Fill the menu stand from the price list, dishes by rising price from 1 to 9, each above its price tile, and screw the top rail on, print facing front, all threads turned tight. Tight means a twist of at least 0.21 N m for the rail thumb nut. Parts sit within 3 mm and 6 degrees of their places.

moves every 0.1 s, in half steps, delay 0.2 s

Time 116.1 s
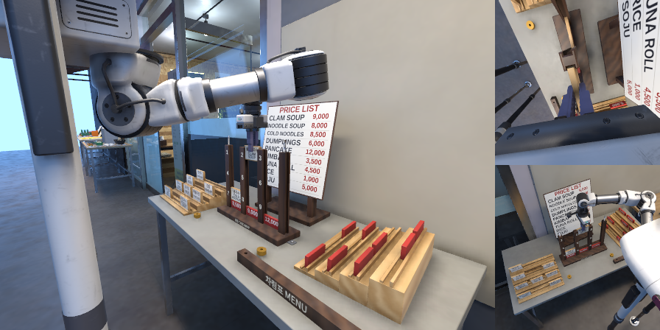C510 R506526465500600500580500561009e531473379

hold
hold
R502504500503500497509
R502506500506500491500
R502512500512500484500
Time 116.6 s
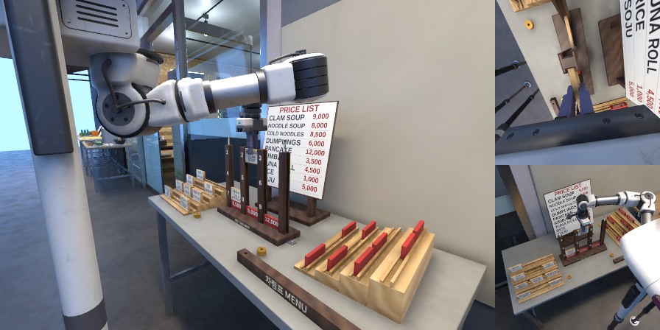C510 R506527465500600500580500561009e532475379

R503516503515500479500
R503524503518500473500
R503522503518500473509
R506522501518500473509
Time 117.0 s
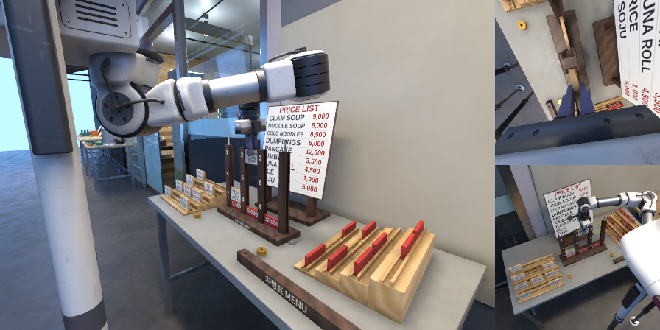C510 R506528465506600505579492560010e532474376

R506522501518500473509
R506534501518500477509
R503550503514500483500e506524493
R504572501509500490509e505538503
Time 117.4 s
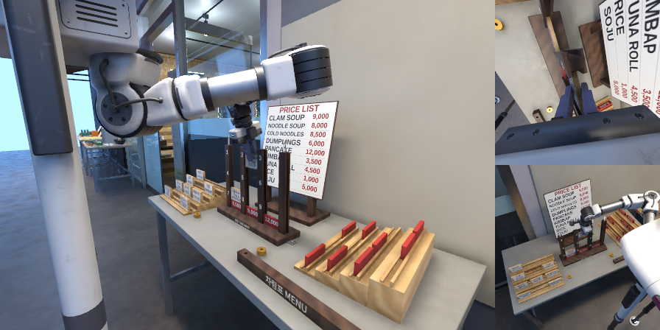C510 R507532465526595519576468557016e531473373

R504588501e507546506
R504596501e506552508
R504598501
R504598501
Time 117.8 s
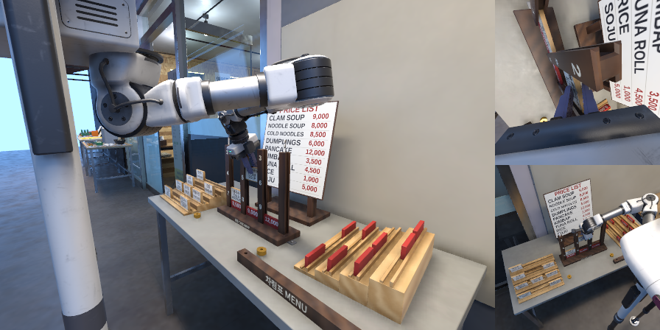C510 R507545465534591526572458554017e532479373

R504594501
R504574501
R504554501
R504528501
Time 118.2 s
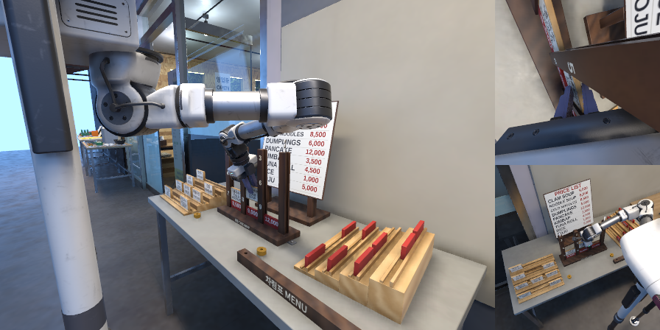C510 R507564465533591525573458555017e533490376

hold
hold
R503504503500500498514
hold
hold
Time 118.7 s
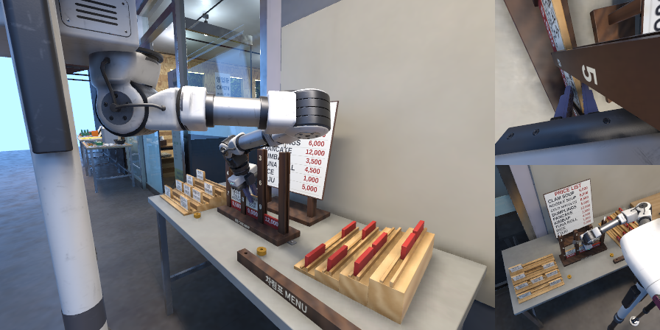C510 R507571465533591526573458555017e533493376

R502502500
hold
hold
hold
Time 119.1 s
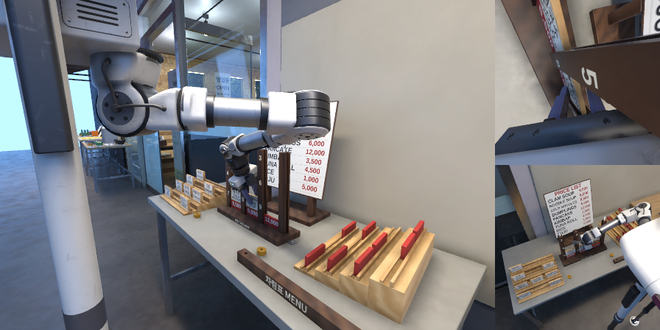C510 R507572466534591526572458554032e533494376

hold
R498482500
R498462500
R500426502
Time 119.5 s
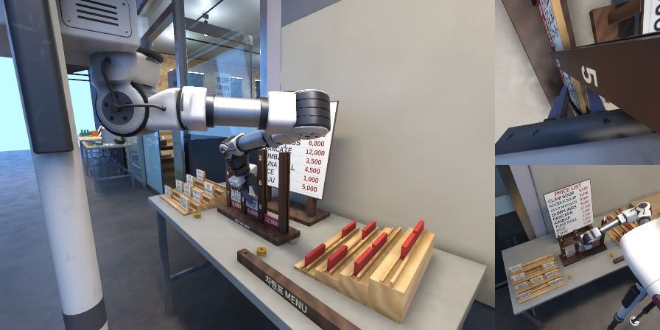C510 R507571465534590526572457554032e533494376

R500396502
R500372502
R498364500498500501500
R500362500495500505500
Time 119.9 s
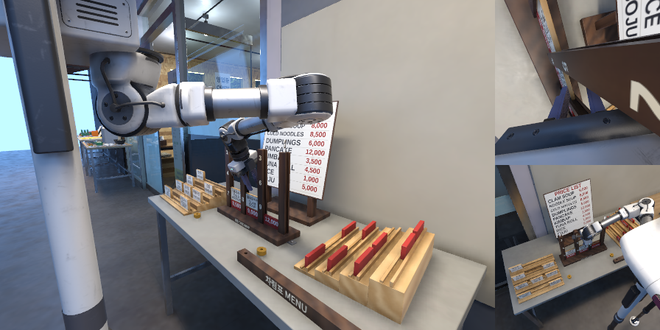C510 R507555465534590526572457554032e533486375

R500366500491500510500e490442491
R498382500485500521500
R496402499479500530500
R491416502475500535500
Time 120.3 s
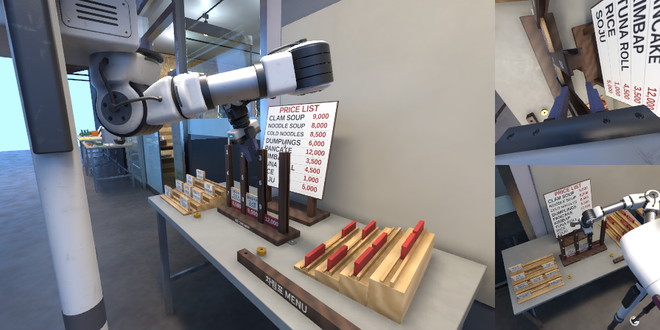C510 R507528465530593522574463556032e531471372

R476430505475500535500
R440468513479500530500
R404510523483500521500
R386548531491500510500
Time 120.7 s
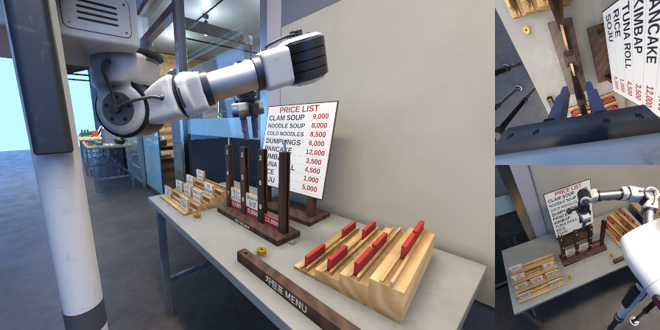C510 R504511466507600506579491560032e530466377

R385566537
R390576542
R394576549
R400578559
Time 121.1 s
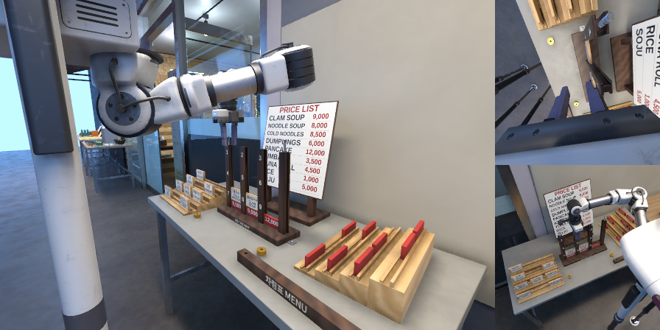C510 R482521472500600500580500560032e528467392

R407580567500500502500
R413584572
R422584580e449552605
R428584588
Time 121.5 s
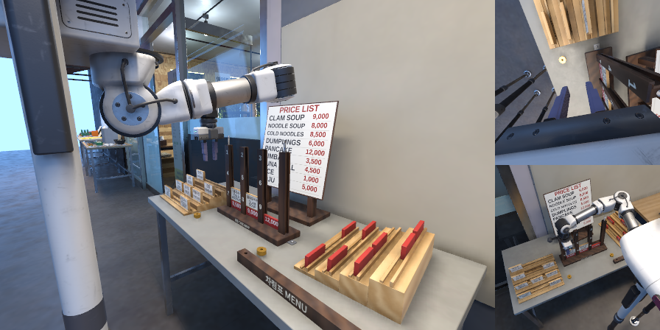C510 R464535482500600499580500561032e522472414

R438584590
R450586585
R463586571
R479572546
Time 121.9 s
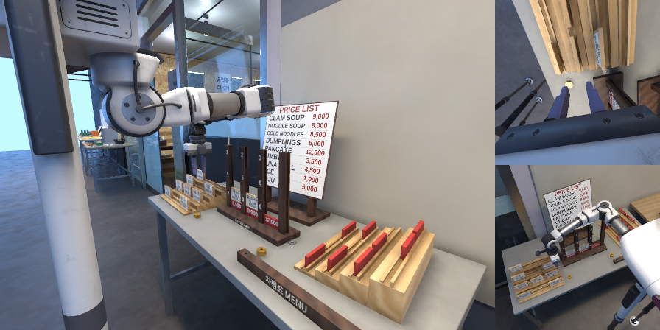C510 R447554500500600499580501560032e510482434

R493550521
R501526506
hold
R502500500502500500500
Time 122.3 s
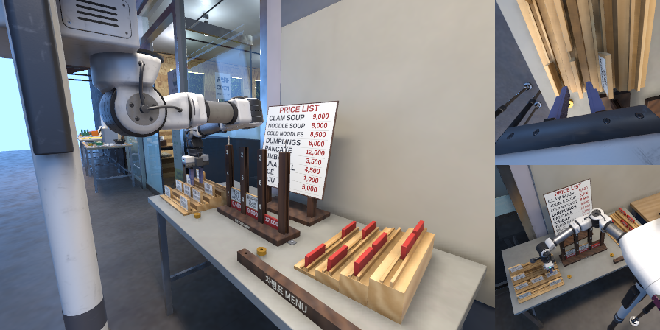C510 R443567508500600499580501561032e502490443

hold
hold
hold
hold
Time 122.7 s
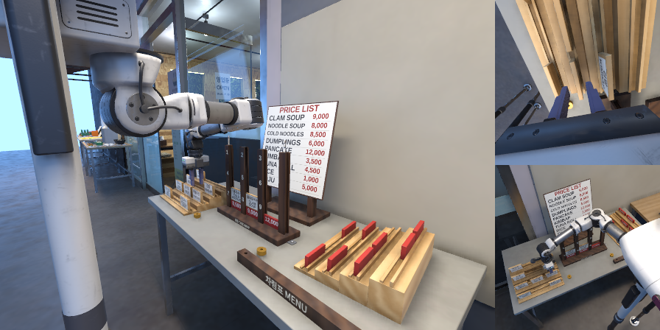C510 R443568508500600500580500561032e502491442

hold
R500510500
R500522502
R500540502
R500548502
R498544500
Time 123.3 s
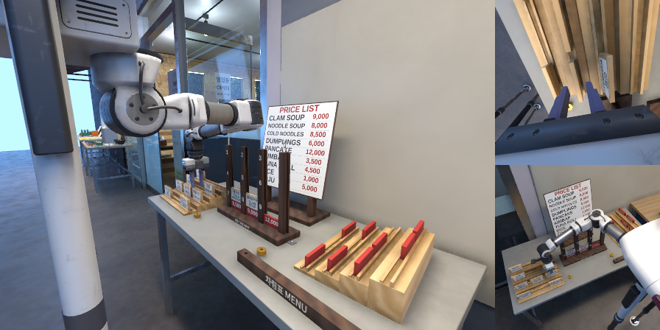C510 R443570508500600500580500560032e502492442

R500532500
R500516500
R500506500
hold
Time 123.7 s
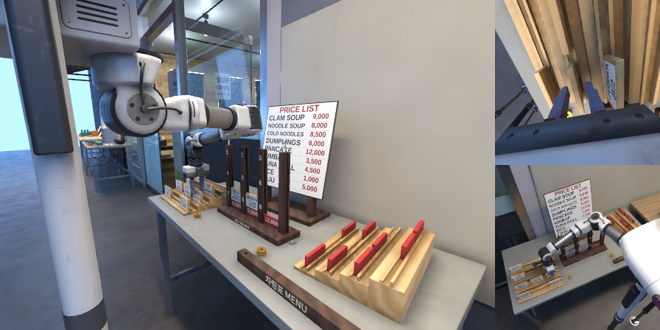C510 R443578508500600500580500561032e501496443

hold
R500500500500500500468
hold
hold
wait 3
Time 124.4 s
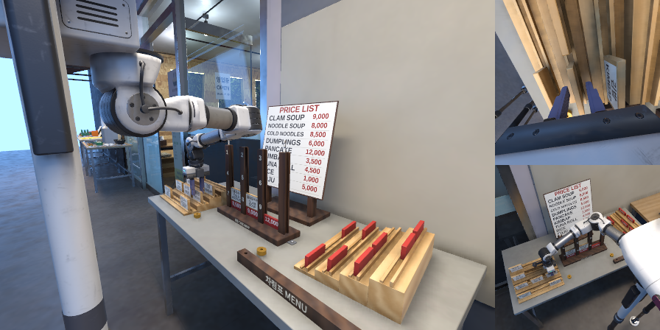C510 R443579508500600500580500561028e501496443

hold
hold
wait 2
R500482500
R503462497
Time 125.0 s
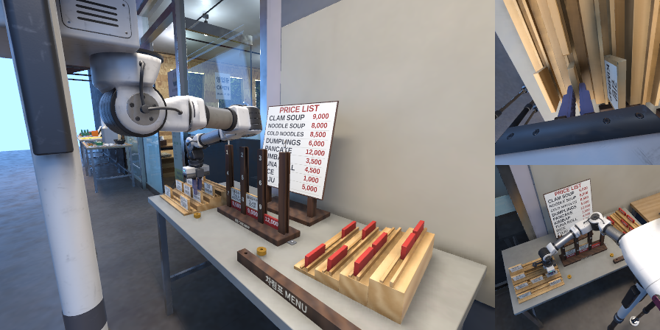C510 R443579508500600500580501560009e501497443

R517436473
R531422446
R545412420
R552412407
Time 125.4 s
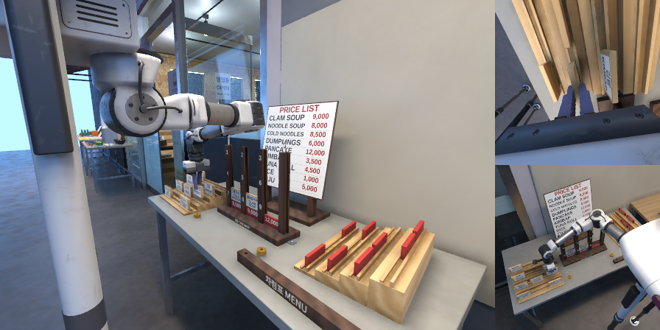C510 R444572506500600500580500561009e503493441

R558414401498502500500
R562416401e561454397
R567414405
R572414410
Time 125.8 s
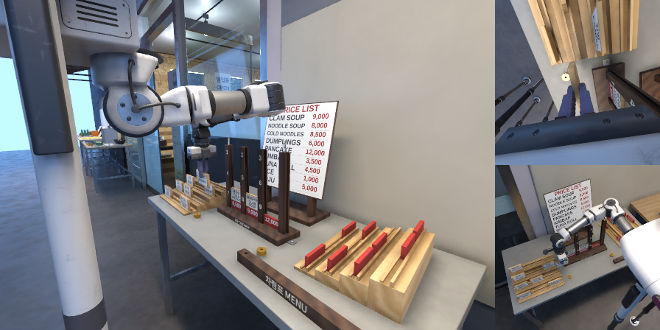C510 R456552487500600501580500560009e517481426

R577414415
R580416420
R587416426
R594416431
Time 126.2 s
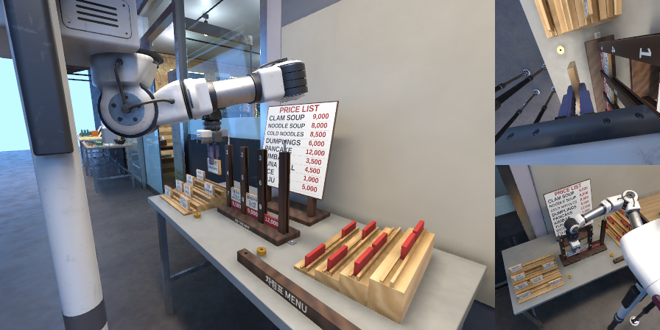C510 R469537472500600501580499560009e527472403

R601416437498500500500
R604418442
R607418447
R608420451
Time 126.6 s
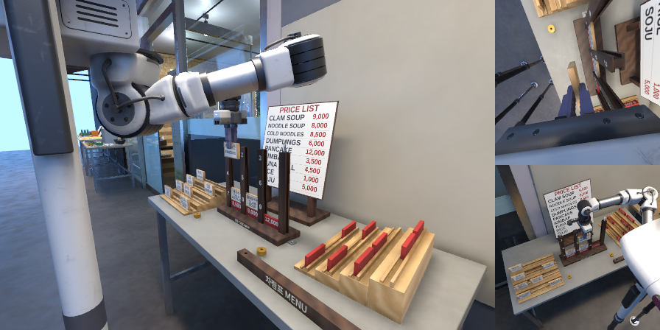C510 R490518457500600501580500560009e530466379

R611420454
R607432455
R589478463e487488452
R564530472e491498461
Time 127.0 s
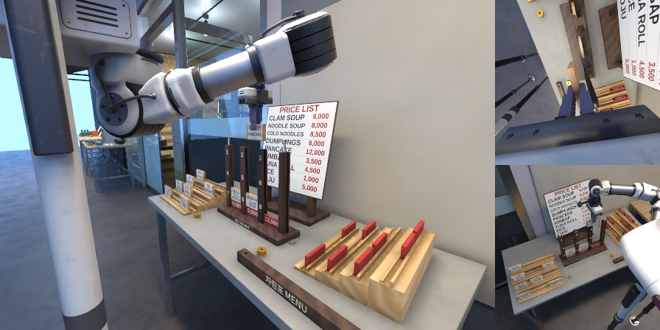C510 R512502447499600500580500560009e528464362

R536556486e498510475
R513550495
R500528500
R498510501
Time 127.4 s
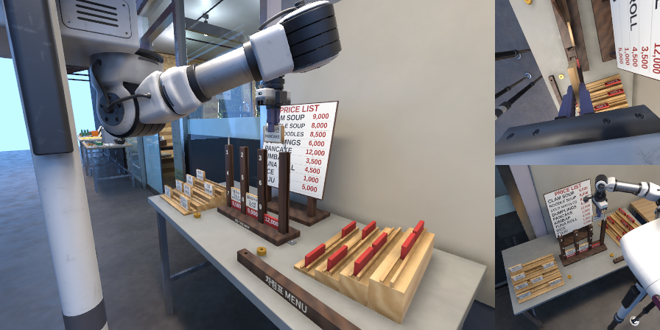C510 R523507442500600500580500560009e527463354

hold
hold
R500500500
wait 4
R500506500493500494500
R500510502488500491500
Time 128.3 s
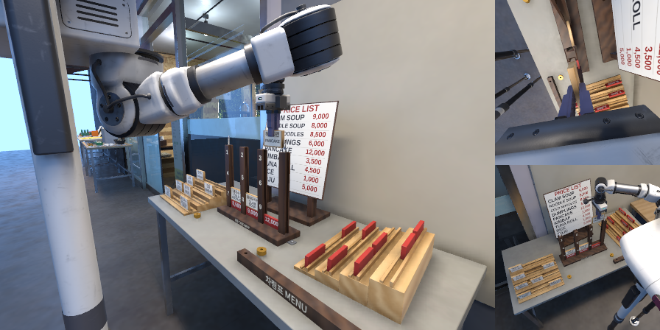C510 R523509443500600500580500560009e527465354

R497514503488500491500
R497516503
R497518503
R497518503502500500500
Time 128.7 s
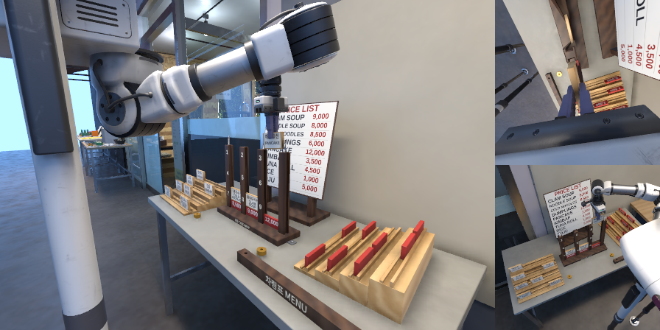C510 R522511443505600493580500560009e527463357

R500526500507500506500
R503540495512500509500
R505560495510500509500
R503572497505500503500
